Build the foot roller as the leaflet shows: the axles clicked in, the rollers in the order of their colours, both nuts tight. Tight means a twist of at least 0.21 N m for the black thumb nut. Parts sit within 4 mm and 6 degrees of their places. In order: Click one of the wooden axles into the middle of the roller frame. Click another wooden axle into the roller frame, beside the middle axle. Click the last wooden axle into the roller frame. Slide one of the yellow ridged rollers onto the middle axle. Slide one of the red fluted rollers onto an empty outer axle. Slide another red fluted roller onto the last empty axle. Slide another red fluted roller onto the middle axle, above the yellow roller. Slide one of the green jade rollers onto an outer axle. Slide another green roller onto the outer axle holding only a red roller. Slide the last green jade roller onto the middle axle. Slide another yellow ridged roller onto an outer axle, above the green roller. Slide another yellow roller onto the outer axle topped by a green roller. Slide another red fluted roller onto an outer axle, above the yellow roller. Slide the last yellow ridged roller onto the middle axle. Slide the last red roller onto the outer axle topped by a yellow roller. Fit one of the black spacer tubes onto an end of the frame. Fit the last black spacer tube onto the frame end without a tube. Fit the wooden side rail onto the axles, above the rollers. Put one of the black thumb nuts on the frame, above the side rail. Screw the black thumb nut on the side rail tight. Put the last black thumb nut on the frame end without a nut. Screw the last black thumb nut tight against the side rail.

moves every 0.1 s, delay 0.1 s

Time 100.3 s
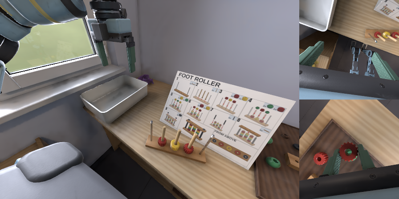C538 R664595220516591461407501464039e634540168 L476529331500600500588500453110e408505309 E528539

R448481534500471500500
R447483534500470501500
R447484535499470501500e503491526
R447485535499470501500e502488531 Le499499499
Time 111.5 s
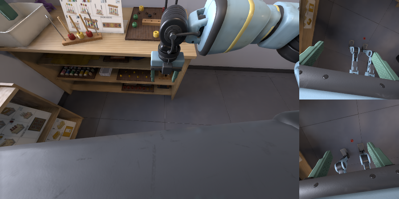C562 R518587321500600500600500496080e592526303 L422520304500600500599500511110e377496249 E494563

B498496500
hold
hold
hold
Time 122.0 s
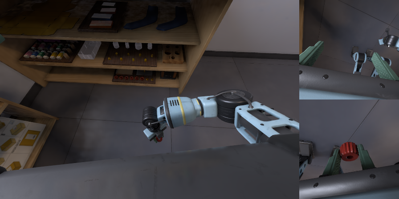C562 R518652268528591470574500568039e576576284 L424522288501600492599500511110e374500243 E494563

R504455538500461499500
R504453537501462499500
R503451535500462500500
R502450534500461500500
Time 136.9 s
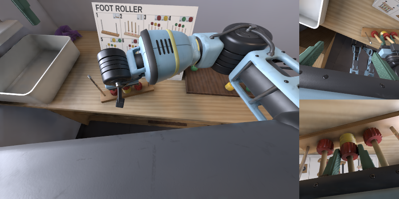C562 R475592317488591541404500473039e558539307 L421527314501600492599500511110e381504260 E494563

hold
hold
R500496500
R500488500
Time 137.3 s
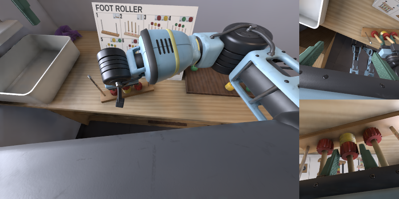C562 R475592317489591541404500473046e558538307 L421527314501600492599500511110e381504260 E494563

R501475500
R501459500
R504450498500501500500
R511449496499504499500
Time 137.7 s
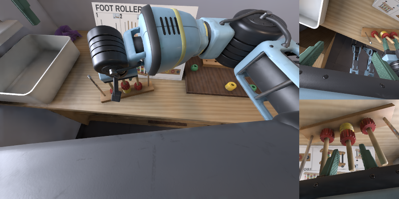C562 R475578317488591541404499473046e558533307 L421527314501600492599500511110e381504260 E494563

R524456492497509499500
R538467487495514499500e523476499
R551480484493519499500e536468496 Le500500500
R561492483491524499500e544474494
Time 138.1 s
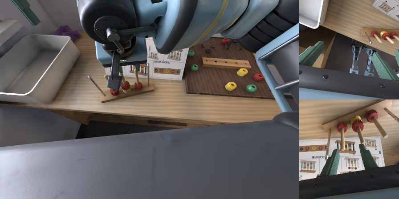C562 R488561312495593537401499489046e564521307 L421527314501600492599500511110e381504260 E494563

R566502484490527500510e551482491
R567508487489529501500e558490488
R565510492489531502500e559502486
R565511496488533504500e561511481
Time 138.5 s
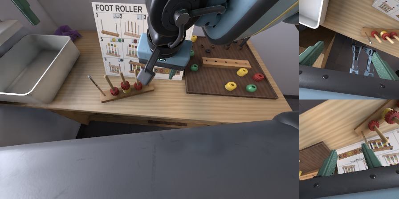C562 R516561307506597523404499529056e586513303 L421527314501600492599500511110e381504260 E494563

R563512503488535506500e564516475
R559512512489536507500
R553513520490536508500
R547513529492536510500
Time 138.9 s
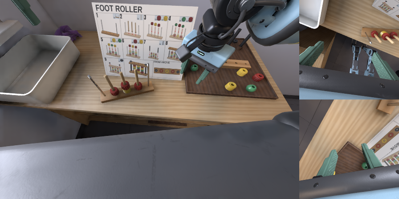C562 R542566310503600504432499573056e613519293 L421527314501600492599500511110e381504260 E494563

R541512538493537511500
R535512546495536511500
R529513553497534512500
R523514559499533512500
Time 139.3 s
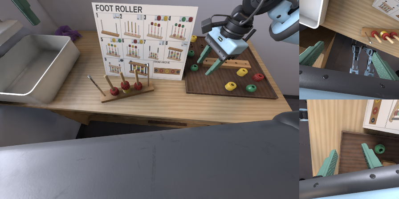C562 R559572327486599497480500598056e627527282 L421527314501600492599500511110e381504260 E494563

R517514562501531511500
R512514565502530510500
R508515566503527509500
R505517567504526508500e477508521
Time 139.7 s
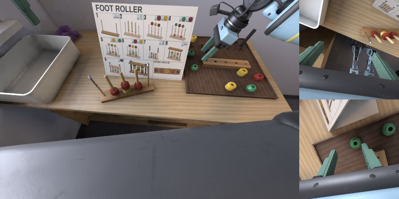C562 R567578354470595507526501597056e626532284 L421527314501600492599500511110e381504260 E494563

R502519563504523507500e474508521
R500521556504519506500
R498521541504513504500
R498519523503507502500
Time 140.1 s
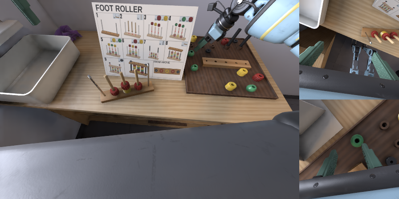C562 R569587378465591521555501584056e615536293 L421527314501600492599500511110e381504260 E494563

R498512509502503500500
R497505502
hold
hold
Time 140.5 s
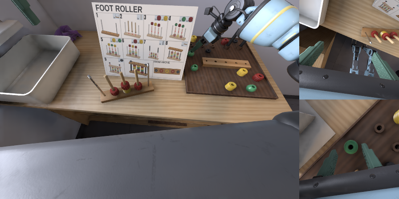C562 R568591382466591524558500581056e611539295 L421527314501600492599500511110e381504260 E494563

hold
R500500501
R500501501
R498508503
R497516504
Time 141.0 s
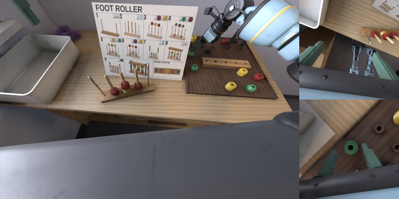C562 R568591382466591525558500581056e611539295 L421527314501600492599500511110e381504260 E494563

R497522504
R499523502
R500517501
R500510500500500500477
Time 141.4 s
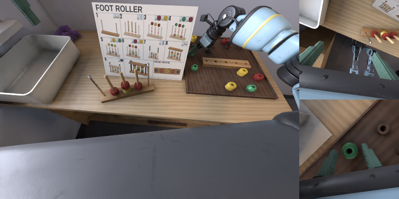C562 R567600384466591524558500581056e608543296 L421527314501600492599500511110e381504260 E494563

hold
R500501500
hold
hold
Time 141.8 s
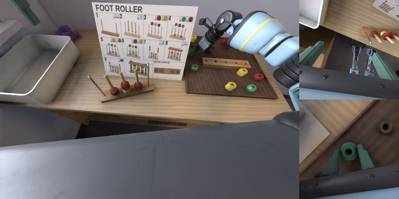C562 R567602384466591524558500581037e608544296 L421527314501600492599500511110e381504260 E494563

R500500500500500500495
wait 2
R500494499
R499486495
R498478481500502500500
R497475466500504500500
R496476454500504501500
